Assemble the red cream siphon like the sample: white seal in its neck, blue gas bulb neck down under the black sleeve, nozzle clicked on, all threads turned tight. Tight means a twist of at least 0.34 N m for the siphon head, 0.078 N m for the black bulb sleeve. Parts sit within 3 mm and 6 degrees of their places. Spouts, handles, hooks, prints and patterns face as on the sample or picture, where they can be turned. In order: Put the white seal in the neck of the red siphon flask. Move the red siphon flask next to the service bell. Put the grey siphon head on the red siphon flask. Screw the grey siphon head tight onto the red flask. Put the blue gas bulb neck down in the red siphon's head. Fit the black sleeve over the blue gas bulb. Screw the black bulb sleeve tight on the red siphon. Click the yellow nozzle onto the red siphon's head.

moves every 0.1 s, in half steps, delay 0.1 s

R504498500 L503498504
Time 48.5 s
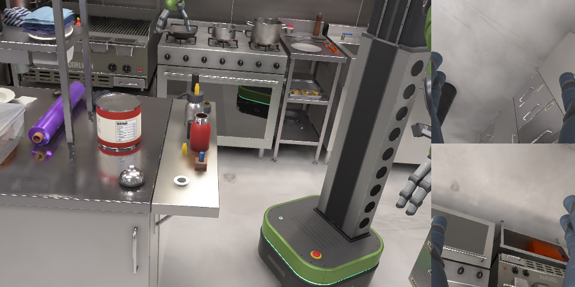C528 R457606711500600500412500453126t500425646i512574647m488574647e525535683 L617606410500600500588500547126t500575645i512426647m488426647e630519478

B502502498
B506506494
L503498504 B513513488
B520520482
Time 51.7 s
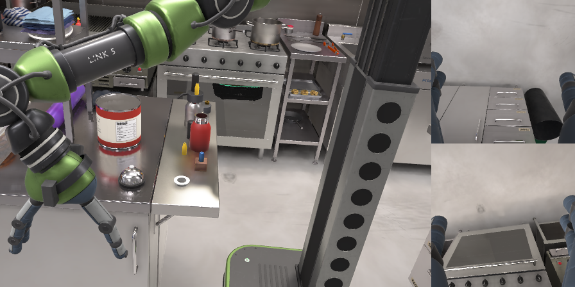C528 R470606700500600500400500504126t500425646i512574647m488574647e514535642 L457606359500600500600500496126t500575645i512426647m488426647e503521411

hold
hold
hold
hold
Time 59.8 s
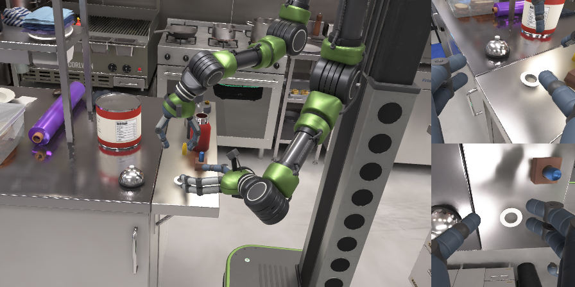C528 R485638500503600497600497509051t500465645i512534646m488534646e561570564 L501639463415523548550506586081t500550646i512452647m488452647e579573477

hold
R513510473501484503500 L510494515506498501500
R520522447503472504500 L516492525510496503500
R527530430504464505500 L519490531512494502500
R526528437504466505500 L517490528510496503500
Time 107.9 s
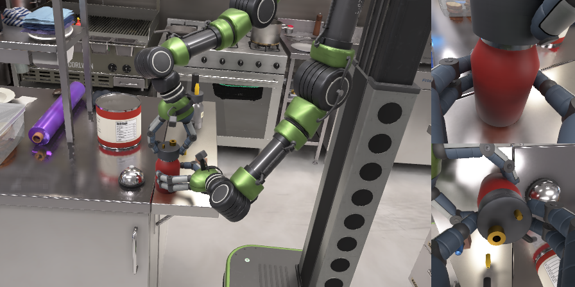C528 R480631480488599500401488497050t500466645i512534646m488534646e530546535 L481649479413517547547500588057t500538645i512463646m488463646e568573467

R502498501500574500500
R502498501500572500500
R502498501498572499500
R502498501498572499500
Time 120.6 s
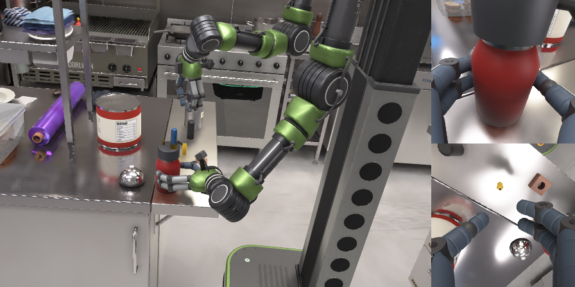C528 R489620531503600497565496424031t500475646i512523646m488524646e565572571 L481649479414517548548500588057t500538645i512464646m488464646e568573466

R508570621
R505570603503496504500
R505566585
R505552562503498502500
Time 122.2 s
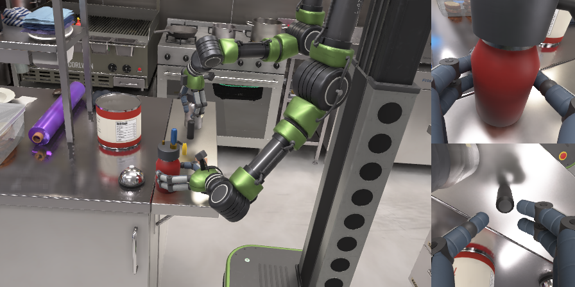C528 R490638558501600500567500426031t500475646i512523646m488524646e579573581 L481649479414517548548500588057t500538645i512464646m488464646e567573466

R502516501499500502500
R503532502
R503554502
R503564502
R503562499
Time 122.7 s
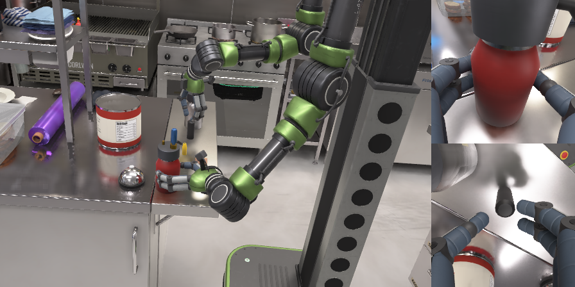C528 R490642558500600500567500426031t500475646i512523646m488524646e579573581 L481649479414517547548500588057t500538645i512464646m488464646e567573466

R503552499
R503540499
R503530502t500505500i500496500m500496500
R503520502m500495500
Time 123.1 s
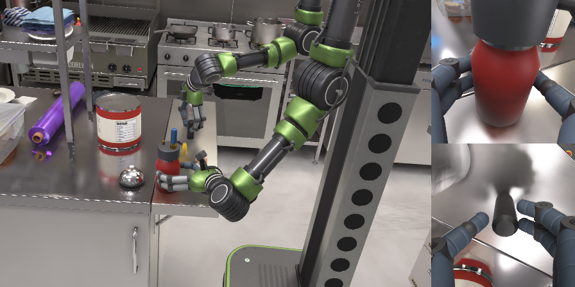C528 R490652558500600500567500426031t500475646i512523646m488524646e577573580 L481649479414517547548500588057t500538645i512464646m488464646e568573466

Rt500505500i500496500
Rt500505500i500495500m500495500
Rt500504500m500495500
Rt500503499i500498500m500498500
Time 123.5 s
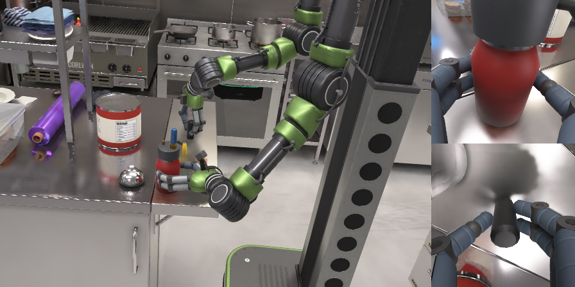C528 R490654558500600500567500426021t500481646i512519646m488519646e577573580 L481649479414517547548500588057t500538645i512464646m488464646e568573466

R502500501t500507497i500495498m500496498
Rt500512495i500492497m500492497
Rt500512495i500491497m500491497
R500490500500498500500t500513495i500490496m500490496 L502496501
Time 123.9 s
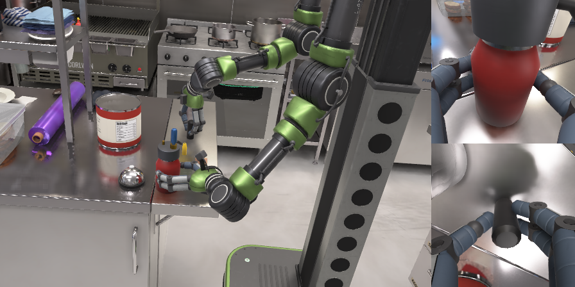C528 R490655558500600500567500426017t500483645i512518646m488517646e577573580 L481649479414517548548500588057t500538645i512464646m488464646e567573466

R501472498500496500500i500489496 L501492498
R500448484500490500500m500489496 L501490494
R499428461500478500500 L502490488
R497420432500466500500t500513495i500489496 L503492486
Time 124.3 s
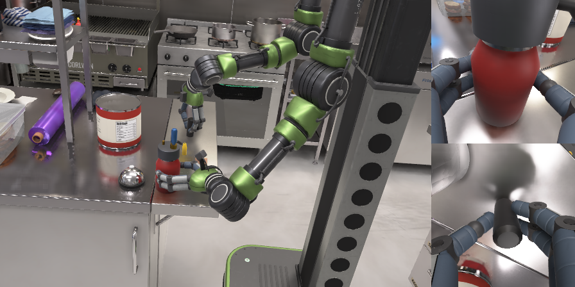C528 R490651557500600500569500427016t500484644i512517646m488517646e578573581 L481649479414517548548500588057t500538645i512464646m488464646e568573467

R497422407498456499500 L503494483
R494426391498450499500 L503494481
R493432384498446499500 L502496480
R492436379498442499500 L502498485
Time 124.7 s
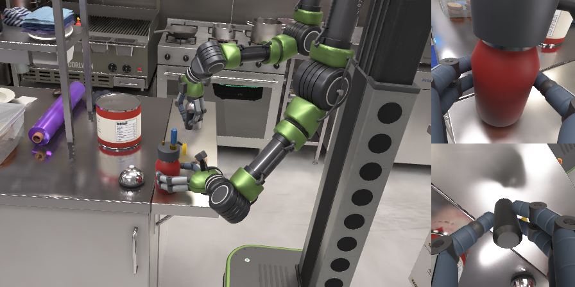C528 R489638544500600500583500444016t500484644i512517646m488517646e576573580 L481648476414517547548500588057t500538645i512464646m488464646e568573466

R492438379498440499500 L501504489
R493438380499438497500 L501504494
R493438380499438497500 L504504497
R493438380498438499500
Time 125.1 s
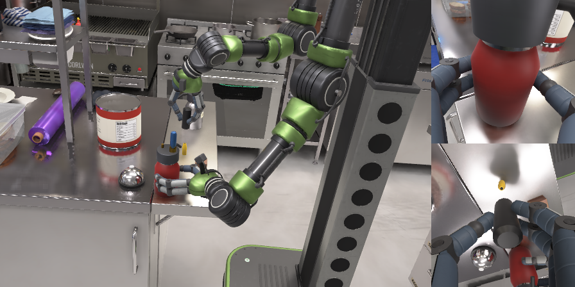C528 R487628524501600500597499475016t500484644i512517646m488517646e570573575 L481649474414517548548500588057t500538645i512464646m488464646e566573464

R493436380498438499500
R494436382498440499500
R492434383499442497500
R492434383498444499500
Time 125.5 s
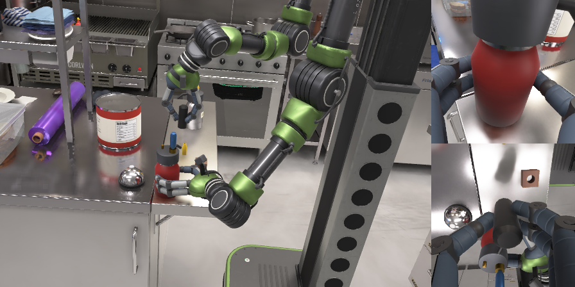C528 R486618503502600501599498510016t500484644i512517646m488517646e563571566 L481649474414517547548500588057t500538645i512464646m488464646e565573464

R492434386498448499500
R495442394498454499500
R495454406498462499500
R496470425500472500500
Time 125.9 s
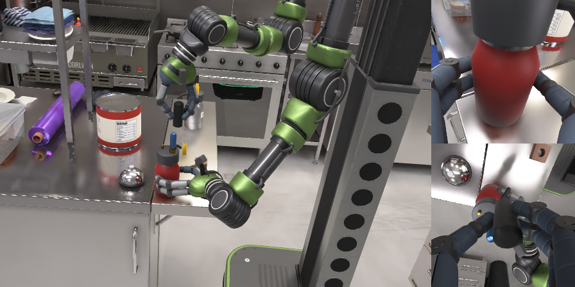C528 R484607484503600501592497540016t500484644i512517646m488517646e555567555 L481649474414517547548500588057t500538645i512464646m488464646e565573464

R498484446500480500500
R501494466500488500500
hold
hold
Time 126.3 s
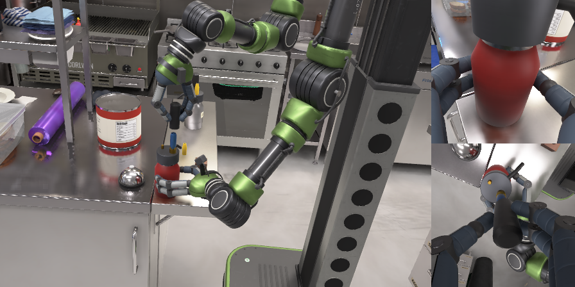C528 R483604473503600502585496552016t500484644i512517646m488517646e551563547 L481649474414517548548500588057t500538645i512464646m488464646e565573464

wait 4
R503498504
hold
hold
R503512504
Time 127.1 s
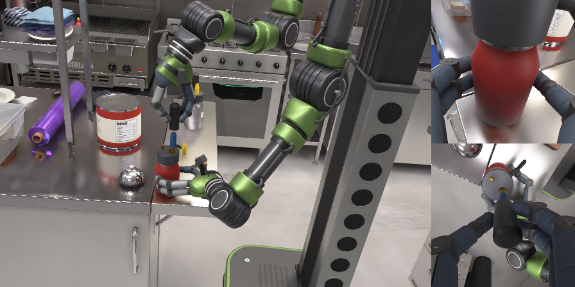C528 R483604472503600502585497553016t500484644i512517646m488517646e551563547 L481649474414517548548500588057t500538645i512464646m488464646e565573464

R501526503501500498500t500512496i500488496
R501540503
R501546503
R503548502
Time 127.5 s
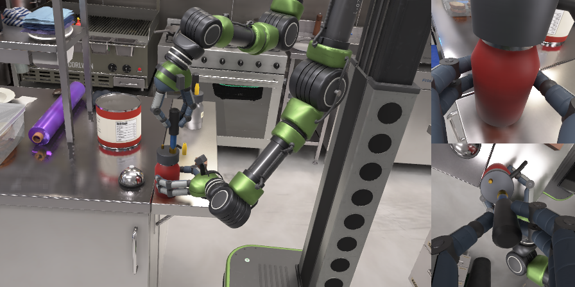C528 R483608472504600503585496553016t500484645i512517646m488516646e550563547 L481649474414517548548500588057t500538645i512464646m488464646e565573464

R503546504
R503536502
R503526502
R503516502
